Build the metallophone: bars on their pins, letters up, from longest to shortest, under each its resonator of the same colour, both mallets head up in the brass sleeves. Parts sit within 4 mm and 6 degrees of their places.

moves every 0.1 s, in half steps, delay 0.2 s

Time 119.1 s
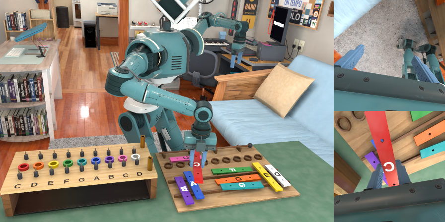C524 R533652468500600500600500492029e458581481 L604608660499600500449499414110e562553722

R449454493500538500500
R449454493501536502500
R447456492501536502500
R442462492500536500500
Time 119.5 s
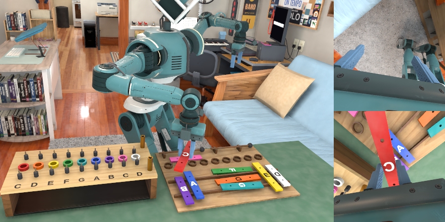C524 R521641466500600500593500463029e447580485 L604608660499600500449499414110e562553722

R438478492500536500500
R433492491501536502500
R431500490501536502500e451514534
R431500490500536500500e450520536
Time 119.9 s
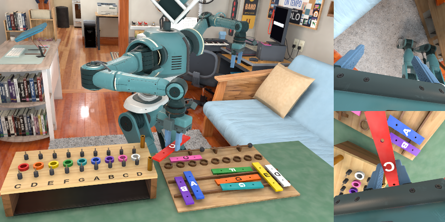C524 R508634464500600500579500439029e435581491 L604608660499600500449499414110e562553722

R431500490500536500500
R431500490500536500500
R431500490501538502500
R431500490501538502500
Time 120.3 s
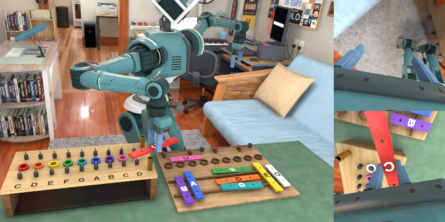C524 R492634462499600500559500419029e425584499 L604608660499600500449499414110e562553722

R428500489500536500500e464516539
R428500489500536500500
R431500490500536500500
R431500490500536500500
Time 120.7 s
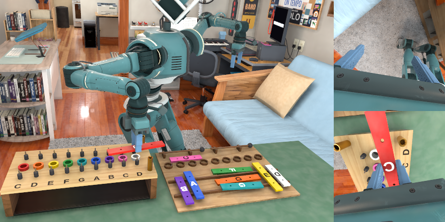C524 R477634460500600500534500406029e417587507 L604608660499600500449499414110e562553722

R431500490500536500500
R431500490501536502500e480508530
R433500490501536502500e482510529
R433502490500536500500e484510529
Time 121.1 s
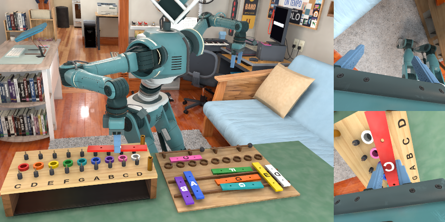C524 R461634458500600501506501400029e411588515 L604608660499600500449499414110e562553722

R431504490500536500500
R431504490500536500500
R431502490501536502500
R431502490501536502500
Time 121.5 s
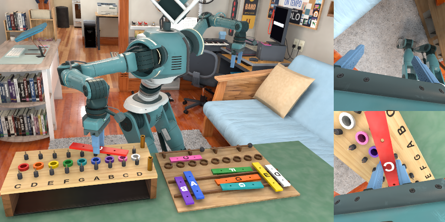C524 R445635455500600501478501403029e408590521 L604608660499600500449499414110e562553722

R431502490498538501500e493504514
R431504490498538501500e495508513
R431504490500536500500e497504508
R431504490500536500500e497500508
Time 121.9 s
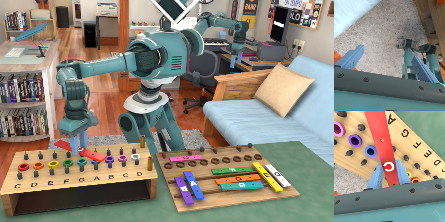C524 R430636453500600501451500413029e406590524 L604608660499600500449499414110e562553722

R431504490501536502500e499500503
R433502490501536502500
R433502490498536501500
R431502490498536501500
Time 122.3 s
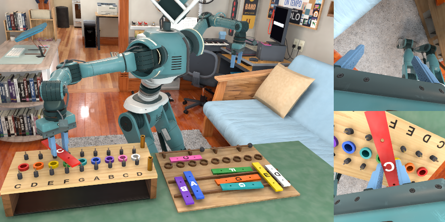C524 R414637451500600501428501430029e406590524 L604608660499600500449499414110e562553722

R431504490500536500500
R433504490501536502500
R437504490501534502500
R445504493498530501500e508502479
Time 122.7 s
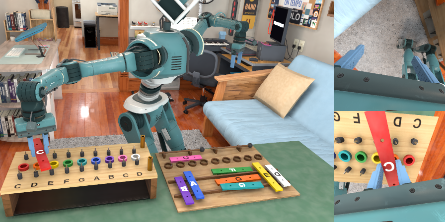C524 R399637448500600501412501453029e407589522 L604608660499600500449499414110e562553722

R464512496498522501500
R481518497501516502500
R493512499501508502500
hold
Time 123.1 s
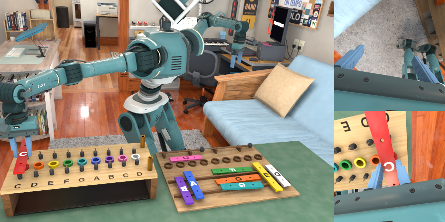C524 R389640447500600501404500472029e409589519 L604608660499600500449499414110e562553722

R500500500
hold
hold
R499502503
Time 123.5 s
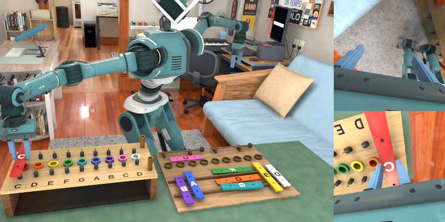C524 R388641447500600501403500474029e409589519 L604608660499600500449499414110e562553722

R500506504
R499512503
R500516500
R500520500
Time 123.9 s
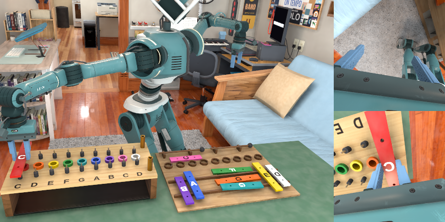C524 R388642447500600501403500474029e409590519 L604608660499600500449499414110e562553722

R500520500
hold
R501502502
hold
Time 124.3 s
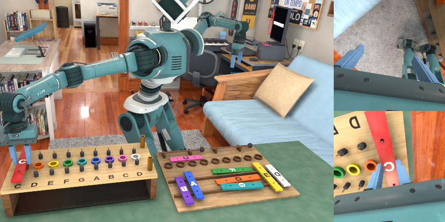C524 R388646447500600501403500474029e409591519 L604608660499600500449499414110e562553722

hold
R500500500502500499510
R500500500502500499507
hold
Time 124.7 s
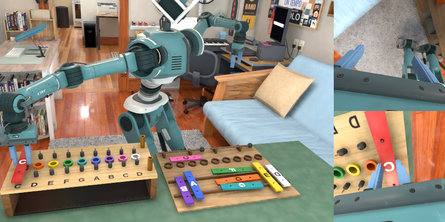C524 R388646447500600501403500474032e409591519 L604608660499600500449499414110e562553722

hold
hold
hold
R500480500500496500500
R505460502500488500500
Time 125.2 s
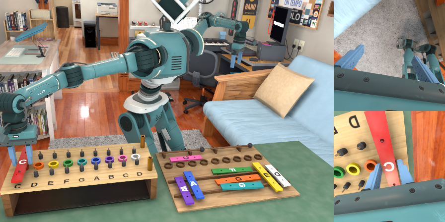C524 R388646447500600502403500474036e409591519 L604608660499600500449499414110e562553722

R522462506500476500500
R539474510500468500500
R546484511500464500500e490504522
R551490513500464500500e491508519
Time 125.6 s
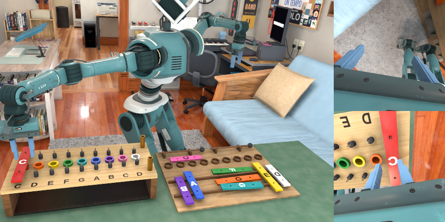C524 R393639448500600501409500459036e407588522 L604608660499600500449499414110e562553722

R553494512500464500500e493508518
R551498513500464500500
R551500513501464497500
R553500512501464497500
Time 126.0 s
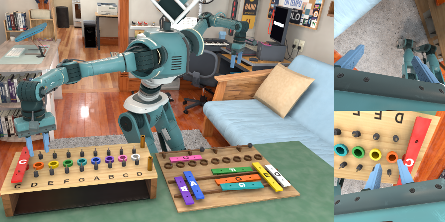C524 R404637451499600501424500435036e406590526 L604608660499600500449499414110e562553722

R553500512500464500500
R553500512500462500500
R551500513502462499500
R551500513502464499500e501508502
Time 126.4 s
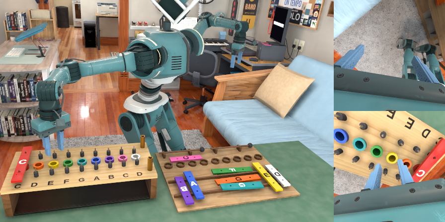C524 R416637454499600501446500416036e405590528 L604608660499600500449499414110e562553722

R553500512500464500500
R553500512499464498500
R551500513499464498500
R551500513500464500500
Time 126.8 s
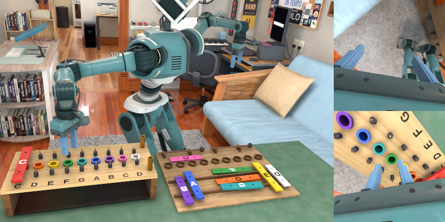C524 R428637457499600501472501404036e405590528 L604608660499600500449499414110e562553722

R553500512502464499500
R553500512502464499500e504502490
R553500512500464500500e507506486
R550500511500464500500
